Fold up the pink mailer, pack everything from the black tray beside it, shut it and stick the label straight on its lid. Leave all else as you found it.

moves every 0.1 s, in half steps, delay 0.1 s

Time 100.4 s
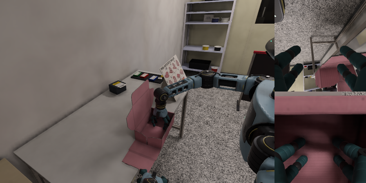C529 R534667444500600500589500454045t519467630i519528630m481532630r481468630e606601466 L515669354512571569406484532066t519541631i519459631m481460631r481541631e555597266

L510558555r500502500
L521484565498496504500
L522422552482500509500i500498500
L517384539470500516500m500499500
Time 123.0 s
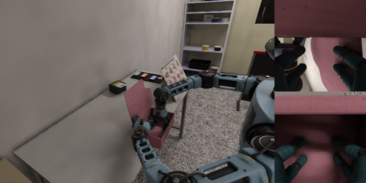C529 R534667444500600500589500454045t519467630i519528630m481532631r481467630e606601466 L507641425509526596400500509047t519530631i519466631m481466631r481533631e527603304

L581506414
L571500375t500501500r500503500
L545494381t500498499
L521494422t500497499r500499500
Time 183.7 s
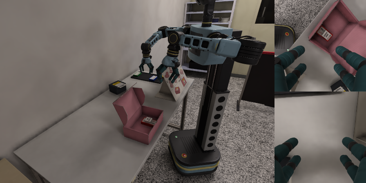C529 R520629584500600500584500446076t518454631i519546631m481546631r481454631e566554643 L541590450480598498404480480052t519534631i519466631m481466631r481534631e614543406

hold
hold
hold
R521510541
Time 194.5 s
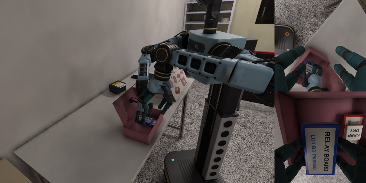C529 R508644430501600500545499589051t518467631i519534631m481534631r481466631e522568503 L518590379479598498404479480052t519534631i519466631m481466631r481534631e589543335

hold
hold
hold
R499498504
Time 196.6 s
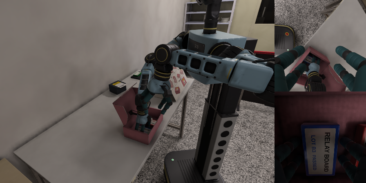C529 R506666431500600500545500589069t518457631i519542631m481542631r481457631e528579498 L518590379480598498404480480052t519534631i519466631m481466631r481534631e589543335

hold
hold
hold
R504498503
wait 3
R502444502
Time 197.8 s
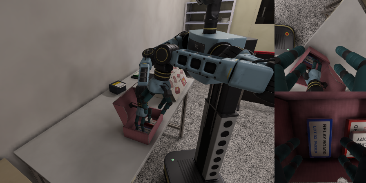C529 R507651431499600500547501588070t518457631i519543631m481542631r481457631e523573502 L518590379480598498404480480052t519534631i519466631m481466631r481534631e589543335

R589448587502548498500t500497500i500504500m500504500r500496500
R598474614502566498500
R591484621502580498500t500496500i500505500m500505500r500495500
R577488617500588498500
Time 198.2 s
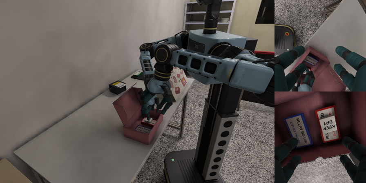C529 R520642444499600500570501572076t518454631i519546631m481546631r481454631e519566516 L518590379479598498404480480052t519534631i519466631m481466631r481534631e590543335

R567490614501592496500t500495500i500505500m500505500r500495500
R556490625501594496500
R544488637503594496500t500496500i500505500m500505500r500495500e537492632
R523486644500592498500t500497500e553484642
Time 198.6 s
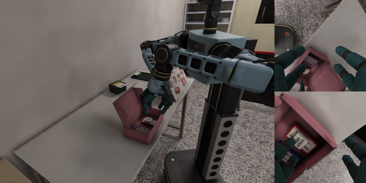C529 R531640464499600499597501526086t518449631i519551631m481551631r481449631e521567536 L518590379479598498404480480052t519534631i519466631m481466631r481534631e590543335

R499484641500588498500t500496500i500505500m500505500r500495500e566478638
R462482630498582500500e575472629
R431480622496574501500t500495500i500505500m500505500r500495500
R402478616494570501500
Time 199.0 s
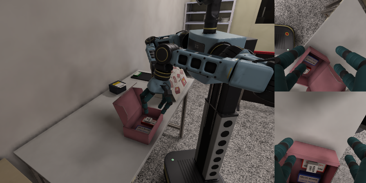C529 R529637487499600498597501476095t518445631i519556631m481555632r481444631e531563559 L518590380479598498404479480052t519534631i519466631m481466631r481534631e590543335

R387478618494568503500t500496500i500504500m500504500r500496500
R387480620494564503500
R395480623495562505500t500497500i500503500m500504500r500496500
R405482624497558508500
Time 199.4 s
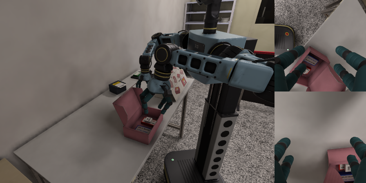C529 R513634504497600495583500445103t518440631i519560631m481560631r481440631e545559574 L518590380479598498404480480052t519534631i519466631m481466631r481534631e590543335

R410482627497556508500t500496500i500504500m500504500r500496500
R416484630497556508500r500498500
R420486632497556506500t500496500i500504500m500503500r500497500
R423488637497556506500
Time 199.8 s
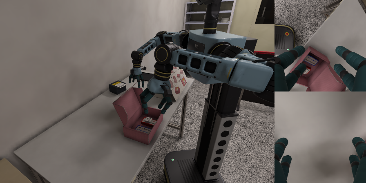C529 R495631528491599494557500418112t518436631i519564631m481564631r481436631e554557580 L518590380479598498404479480052t519534631i519466631m481466631r481534631e590543335

R430488632499552506500
R451492594499538506500
R475494549
hold
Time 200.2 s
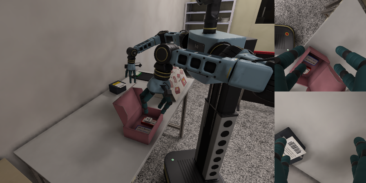C529 R484629547488599495532499405112t518433631i519566631m481566631r481434631e558556582 L517590380479598498404479480052t519534631i519466631m481466631r481534631e590543335

hold
hold
hold
hold
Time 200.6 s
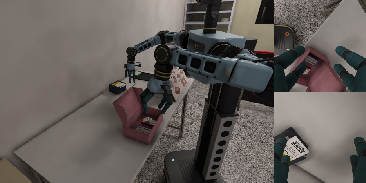C529 R483629548487599496531500405112t518433631i519566631m481566631r481434631e558556582 L518590380479598498404479480052t519534631i519466631m481466631r481534631e590543335

hold
R504500497e496494499
hold
hold
hold
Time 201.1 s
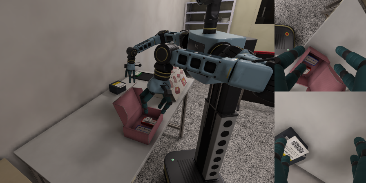C529 R483629548487599496531500405112t518433631i519566631m481566631r481434631e558555582 L518590380480598498404479480052t519534631i519466631m481466631r481534631e590543335

hold
hold
B497495500
B493485500
B488473500
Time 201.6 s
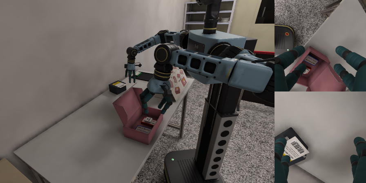C529 R483629548487599496531500405112t518433631i519566631m481566631r481434631e558555583 L518590380480598498404480480052t519534631i519466631m481466631r481534631e590543335

B484463500
B479455500
B476448500
B473442499
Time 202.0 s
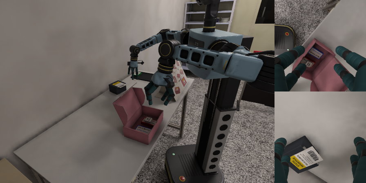C529 R490629566487599496531500405112t518433631i519566631m481566631r481434631e563555598 L524589398479598498404479480052t519534631i519466631m481466631r481534631e595543350

R500498498 B472438499
B471437500
B472438500
B473442500
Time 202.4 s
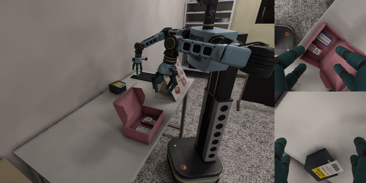C529 R498629589487599496531500405112t518433631i519566631m481566631r481434631e572555624 L532590421479598498404479480052t519534631i519466631m481466631r481534631e604543376

B475447500
B478453500
B482461500
B487471500
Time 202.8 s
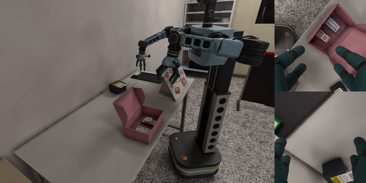C529 R507629615487599495531500405112t518433631i519566631m481566631r481434631e581555647 L541589447479598498404479481052t519534631i519466631m481466631r481534631e612543399

B492482500
hold
hold
hold
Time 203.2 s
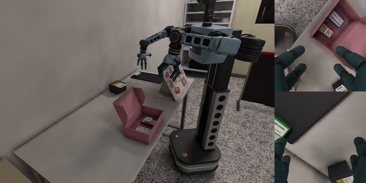C529 R509629622487599495531500405112t518433631i519566631m481566631r481434631e583555656 L544589454479598498404479481052t519534631i519466631m481466631r481534631e615543408

hold
hold
hold
hold
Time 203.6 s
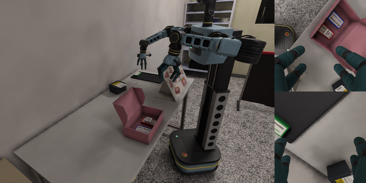C529 R509629621487599496531500405112t518433631i519566631m481566631r481434631e584555656 L543590453479598498404479480052t519534631i519466631m481466631r481534631e615543408

hold
hold
R485512549500530502500
R472528603500560502500
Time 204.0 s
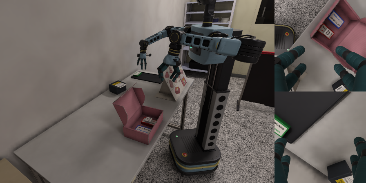C529 R509629621487599496531500405112t518433631i519566631m481566631r481434631e584555656 L543590453480598498404480480052t519534631i519466631m481466631r481534631e615543408

R460540646499582504500
R456544660501588504500
R454544659501590504500
R456540649503586504500
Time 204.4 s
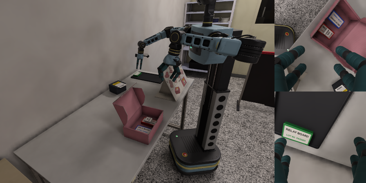C529 R503635641485599501493499400112t518433631i519566631m481566631r481434631e583557655 L543589453479598498404479480052t519534631i519466631m481466631r481534631e615543408

R470526607503564504500
R486512557
hold
hold
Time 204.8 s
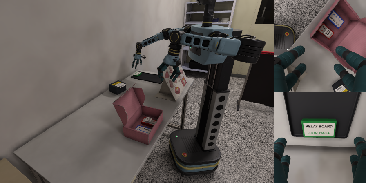C529 R497640661485599507455500411112t518433631i519566631m481566631r481434631e577560652 L543590453480598498404479480052t519534631i519466631m481466631r481534631e615543408

hold
hold
R500536498
R502572498
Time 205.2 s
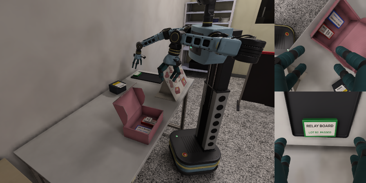C529 R497640661485598508454500411112t518433631i519566631m481566631r481434631e578560652 L543590453479598498404479480052t519534631i519466631m481466631r481534631e615543408

R504600499
R504604499
R504596499e466544465
R504582499e468542465
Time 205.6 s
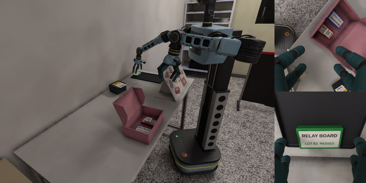C529 R497656661485599508454500411112t518433631i519566631m481566631r481434631e574565648 L543590453479598498404479480052t519534631i519466631m481466631r481534631e615543408

R504554501
hold
hold
R502500498t500506500i500494500m500494500r500506500
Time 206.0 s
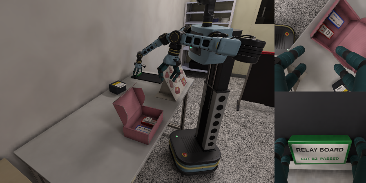C529 R497665661485599508454500411112t518433631i519566631m481566631r481434631e570571644 L543590453479598498404479480052t519534631i519466631m481466631r481534631e615543408

Rt500512500i500488500m500488500r500512500
Rt500511500r500511500
Rt500509499i500490499m500490499r500510499
Rt500501500i500497501m500497501r500503501
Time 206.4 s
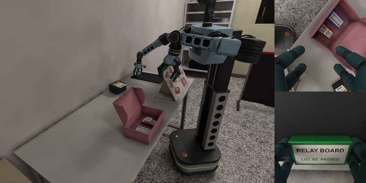C529 R497666661485598508454500411098t518443631i519558631m481557631r481443631e570571644 L543590453479598498404479480052t519534631i519466631m481466631r481534631e615543408

Rt500504502i500491503m500491503r500508503
Rt500507503i500487504m500486504r500513504
Rm500487503r500513503
R502498500
hold
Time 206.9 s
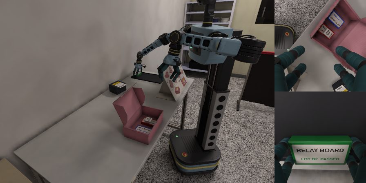C529 R497665661484598508454500411097t518444632i519557632m481556632r481444632e570571644 L543590453479598498404479480052t519534631i519466631m481466631r481534631e615543408

hold
R502464500
R505430495500496500500
R519404466500470500500
R535404432500442500500
R545414401500426500500
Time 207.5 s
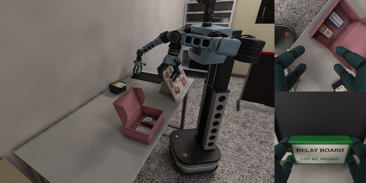C529 R498657660484598508457500410097t518444632i519557632m481556632r481444632e574565648 L543590453480598498404480480052t519534631i519466631m481466631r481534631e615543408

R548424385498428500500
R545434373498436498500
R540440366498440498500
R537444360498442498500
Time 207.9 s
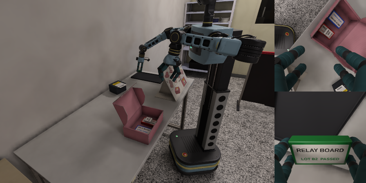C529 R504645645482598502492501400097t518444632i519557632m481556632r481444632e584559655 L544589453480598498404480480052t519534631i519466631m481466631r481534631e615543408

R534448355498444498500
R531452347498444498500e471490488
R530460339498444498500
R525468330498442500500
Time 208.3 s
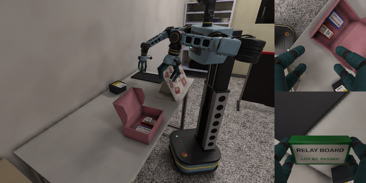C529 R510636622483598496525501403097t518444632i519557632m481556632r481444632e584557656 L543590453480598498404480480052t519534631i519466631m481466631r481534631e615543408

R520478333498446500500
R514486379498460500500
hold
R507496479
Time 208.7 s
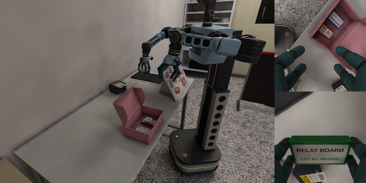C529 R514631594485598491554501416097t518444632i519557632m481556632r481444632e574557650 L543590453480598498404480480052t519534631i519466631m481466631r481534631e615543408

R504498497
hold
hold
B501503500
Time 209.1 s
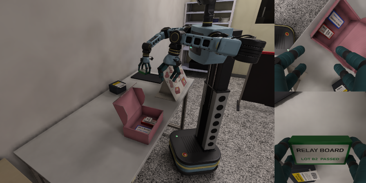C529 R514630589486598490559500419097t518444632i519557632m481556632r481444632e573557649 L543589453479598498404479480052t519534631i519466631m481466631r481534631e615543408

B505510500
B510521500
B515532501
B519543501
